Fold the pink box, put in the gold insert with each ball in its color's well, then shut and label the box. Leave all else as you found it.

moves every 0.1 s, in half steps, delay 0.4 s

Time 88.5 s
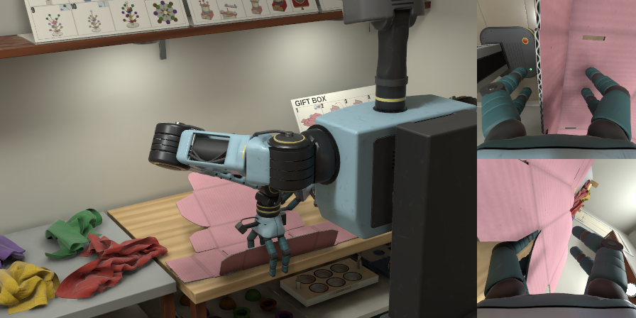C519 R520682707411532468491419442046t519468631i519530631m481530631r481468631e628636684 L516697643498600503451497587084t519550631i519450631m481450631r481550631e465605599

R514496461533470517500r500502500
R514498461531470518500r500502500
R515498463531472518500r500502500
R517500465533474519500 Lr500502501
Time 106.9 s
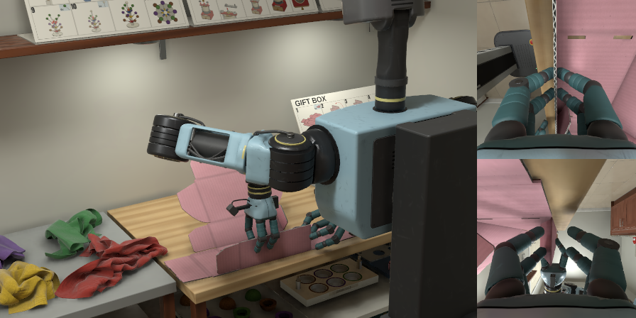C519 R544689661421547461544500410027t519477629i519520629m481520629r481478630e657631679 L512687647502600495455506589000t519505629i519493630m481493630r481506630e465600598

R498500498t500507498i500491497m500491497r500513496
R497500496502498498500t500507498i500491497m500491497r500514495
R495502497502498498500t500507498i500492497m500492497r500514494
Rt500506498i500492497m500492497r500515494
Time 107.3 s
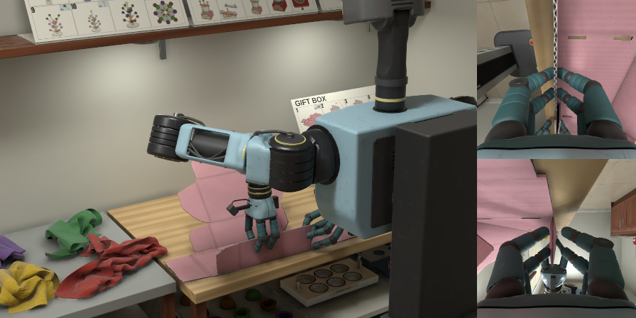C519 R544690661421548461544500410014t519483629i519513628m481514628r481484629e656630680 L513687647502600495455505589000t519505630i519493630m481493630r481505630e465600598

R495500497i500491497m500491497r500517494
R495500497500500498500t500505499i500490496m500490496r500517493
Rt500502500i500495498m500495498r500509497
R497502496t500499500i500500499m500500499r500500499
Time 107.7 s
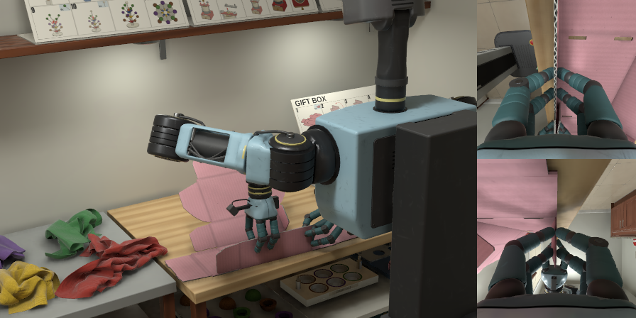C519 R543690661422549462544500410000t519491627i519506626m481506626r481489628e656630680 L513687647502600495456506589000t519505630i519493630m481493630r481505630e465600598

R499502496500498502500t500498500i500502500m500502500r500497500
R502502498t500496500i500504500m500504500r500496500
R504500499t500488501i500513502m500513502r500489501
R506500501498500502500t500479502i500521503m500520503r500480501
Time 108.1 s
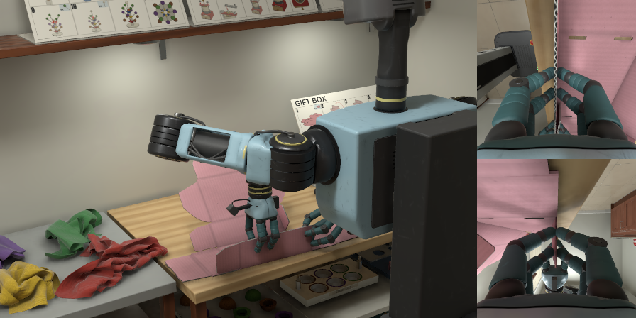C519 R543690662422550462544500410000t519492628i519506627m481506627r481489629e655630681 L513687647502600495456505589000t519505630i519493630m481493630r481505630e465600598

R506500501t500483502i500519503m500519503r500479501
R506500501499500504500i500513502m500513502r500482500
R515498506t500496501r500487500
R533498515i500503501m500504501
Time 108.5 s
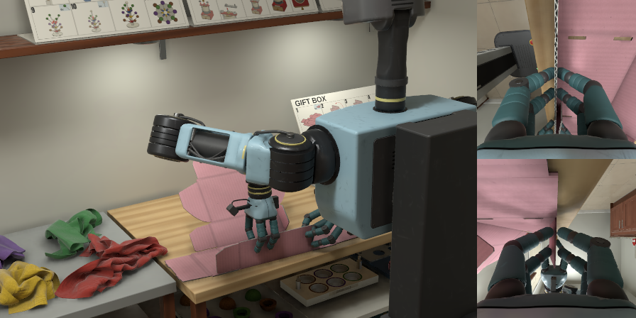C519 R543690661422549461545500411009t519486628i519512627m481511627r481483629e656630680 L513687647502600495456506589000t519506630i519493630m481493630r481505630e465600598

R550498521500500500500i500502501r500502501
R564496523501500496500r500508501
R568492522504500489500r500509500
R562484525511500478500r500506500 Li500537469
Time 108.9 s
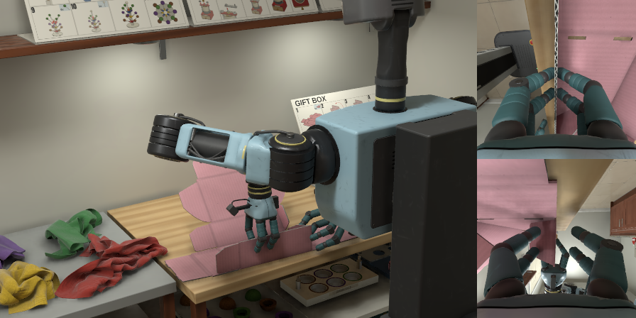C519 R545690662421547461545500411044t519469630i519530630m481529630r481461630e657631679 L513687647502600495456506589000t519506630i519493630m481493630r481505630e465600598

R555478528515500467500
R548472533518500461500
R537476529517500465500
R521484521
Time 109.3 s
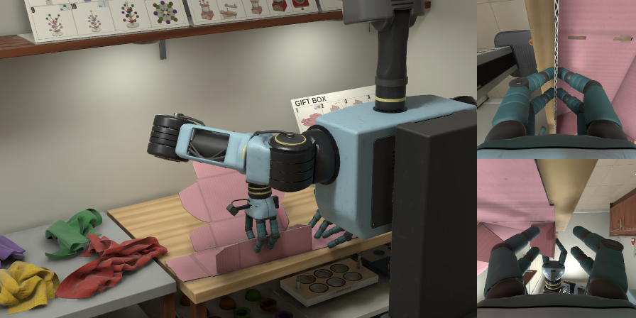C519 R552689665422548461544500410047t519468631i519532631m481531631r481463631e664627676 L513687647502600495456506589000t519506630i519493630m481493630r481505630e465600598

hold
R503498504
hold
hold
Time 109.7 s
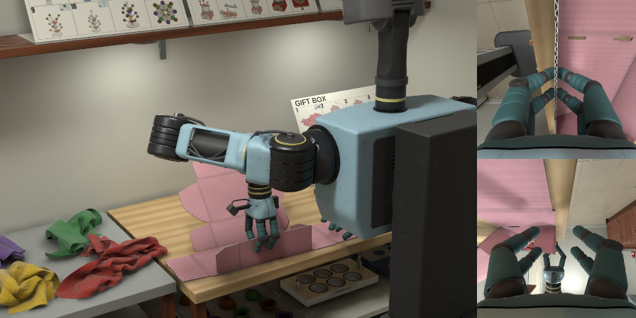C519 R562686670432566467544500410047t519468631i519532631m481531631r481468631e668618676 L513687647502600495456506589000t519506630i519493630m481493630r481505630e465600598

R508502537503500493500t500488500i500512500m500513500r500488500 L500510498502500502500
R516504577504500489500t500476500i500524500m500524500r500477500 L499514496
R523504610508500485500t500476500i500527499m500527500r500473500
R526504619508498485500t500483500i500519499 L499514496502500500500
R525504622509498482500 L495508495507500493500t500476485i500536472m500536472r500466473
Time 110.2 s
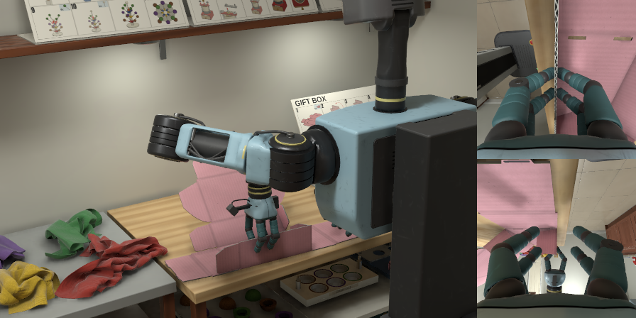C519 R564685672436569468544500410047t519468631i519532631m481531631r481468631e669617676 L513687647502600495456506589000t519506630i519493630m481493630r481505630e465600598

R525504622509500482500e469496523 L491504493510500484500
R524506620509500482500t500499500e461498526 L484498490513498476500
R525512613510500484500e458502527 L482494489514500472500
R523526586506500487500e465506520 L482490487516500469500
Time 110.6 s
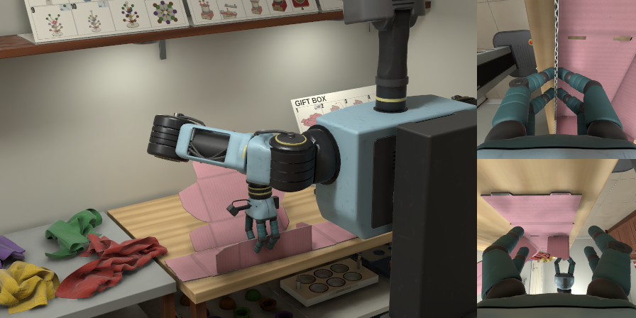C519 R567686686440574470545500411098t519442631i519557631m481557632r481443632e666617678 L513687647502600496456504590000t519506630i519494630m481493630r481505630e465600598

R514538552 L484490488518500469500
R494534515 L488492490
R470520490
R450508475 L495504495504500489500
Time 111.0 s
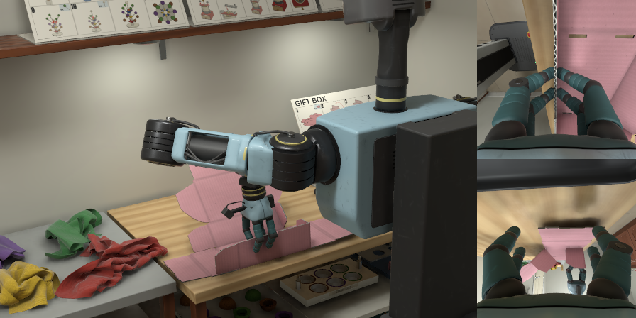C519 R572687706448581473546500411105t519439631i519560631m481561631r481439631e661617682 L511687646512599502456504590000t519505629i519493630m481493630r481506630e461601590

R443502470 L499508496503500493500
R441500469499500506500 L504512497498500502500e504498516
R443498468496500513500 L508518499494500511500e512492539
R443498468491500520500 L514520502491500518500t500478486i500536473m500537470r500465472
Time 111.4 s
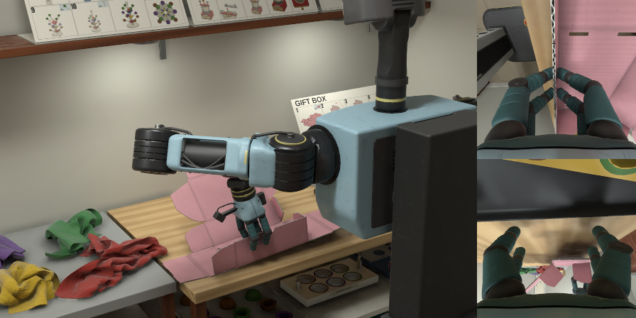C519 R572692712450583474546499411105t519439631i519561631m481561631r481439631e656619684 L510684645522597508456503590000t519505629i519493630m481493631r481506630e458602582

R445498470489502522500 L519520505489500522500
R445498472489502524500 L519520507487500524500
R449498471489502522500 L519518505487500524500
R462498477 L515514504
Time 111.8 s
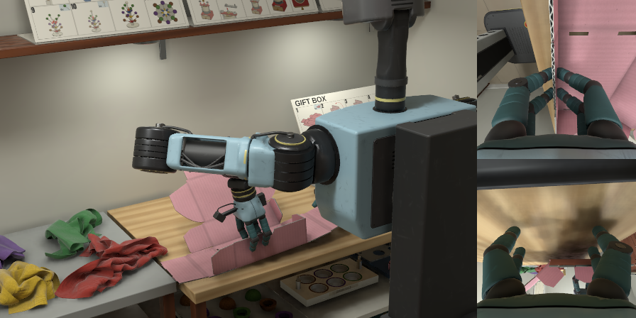C519 R564693708449582474546499411105t519439631i519561631m481561631r481439631e652620685 L509685645520598507456503590000t519505629i519493630m481493631r481506630e459601584

L510514500
R491500495 L504514499498500502500m500536472r500466473
R496500499500500502500
hold
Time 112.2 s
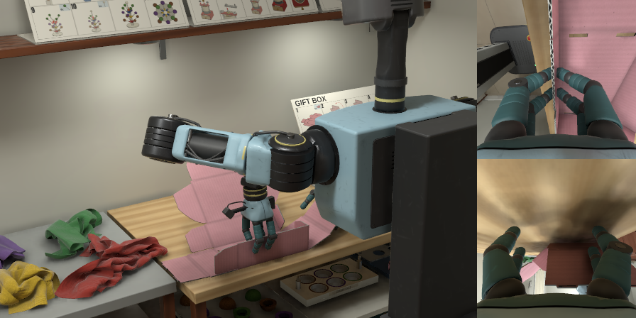C519 R553692703439573468546500411105t519439631i519561631m481561631r481439631e650624685 L511687646505600499455503589000t519505629i519493630m481493631r481505630e463599595

hold
R500500500
R488500504498494500500 L502514500496502501500
R467500507496484503500 L502514502491502497500
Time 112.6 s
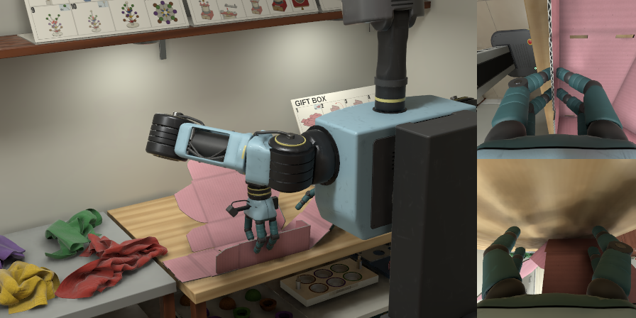C519 R551692701437570467545500411105t519439631i519561631m481561631r481439631e648625685 L512687647502600497455503589000t519505629i519493630m481493630r481505629e465599598

R445500512493472507500 L501514504487502496500
R431500514491466509500 L499514506485500494500
R429498509491466509500m500499501 L501514506487500496500
R431496500493470507500 L502514502491500497500
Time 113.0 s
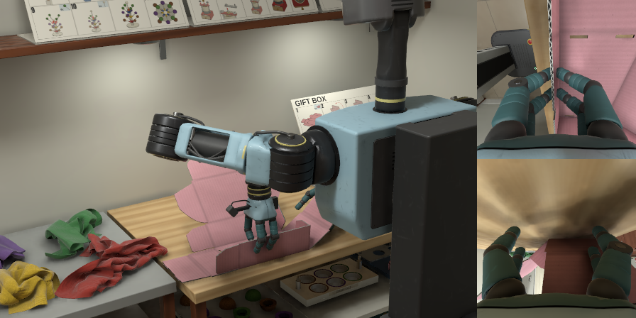C519 R550692701436570467546500411105t519439631i519561631m481561631r481439631e648626685 L512687647502600497455503589000t519505629i519493630m481493630r481505629e465599598

R437496487496476503500
R444496476498482500500m500496501
R459492468496488503500
R482486458493494509500m500495501 L504514499
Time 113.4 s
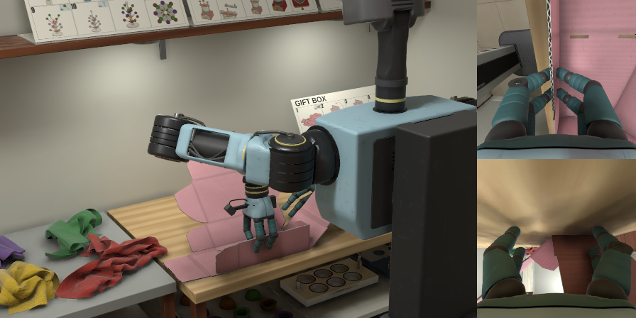C519 R541692703440565453561499421105t519439631i519561631m481563631r481439631e633630687 L512687647505599491455511589000t519505629i519492630m481493630r481505629e465600599

R503480451488496516500m500496501
R516478447487498518500
R522478448484498517500
R525478450483498511500m500501500
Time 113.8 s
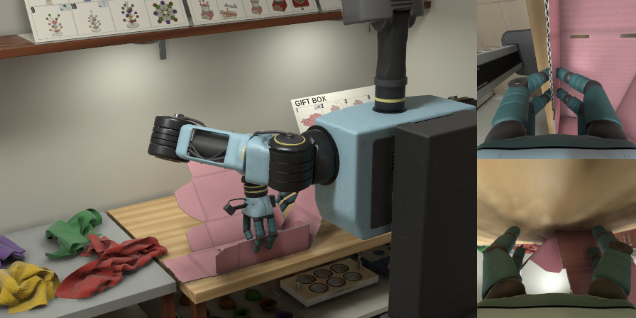C519 R532692700446563444570498429105t519439631i519561631m481562631r481439631e620631687 L512687647506599489455513588000t519504628i519492631m481493630r481505629e465600599

R520484457485496506500r500502500
Rm500502500
R506496485m500502500r500503501 L502514500
Rm500502500r500504502
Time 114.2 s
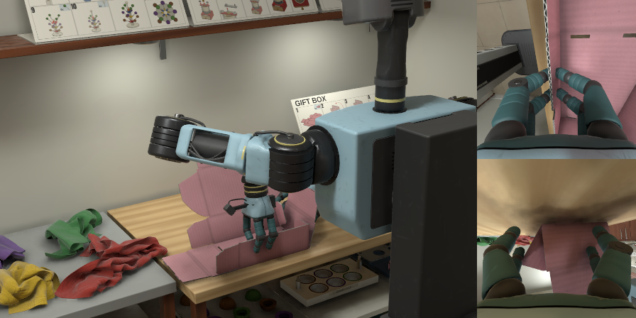C519 R533688692441554440572500430105t519439631i519561631m481558632r481438631e626633686 L512688647506599489455513588000t519504628i519492631m481493630r481505629e465600599

hold
Rm500502499r500505502
Rr500506502
hold
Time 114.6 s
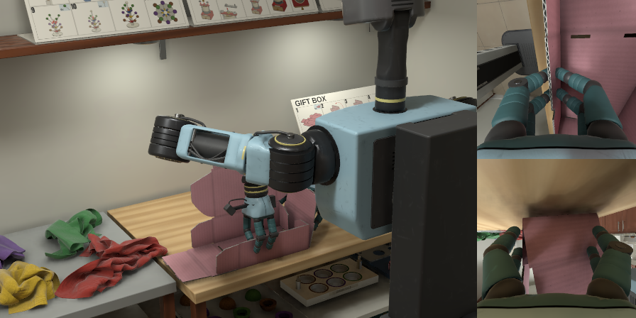C519 R536686687441548435573497431105t519439631i519561631m481560632r481436630e630634686 L512688647506599489455513588000t519504628i519492631m481493631r481505629e465600599

Rr500506502
hold
Rr500506501
hold
